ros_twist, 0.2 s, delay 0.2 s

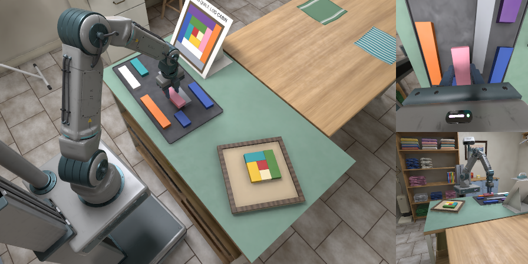R 520 119 84, 1 1 -100, 99 -11 0, 39. Base. Camera 64 -461 973, 38 35 -86, 69 -73 1

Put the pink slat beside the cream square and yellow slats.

twist: {linear: {x: -0.018, y: -0.241, z: 0.033}, angular: {x: -0.02, y: 0.02, z: 0.47}}
gripper: {position: 0.035}
cmd_vel: {linear: {x: 0.000, y: 0.000}, angular: {z: 0.00}}
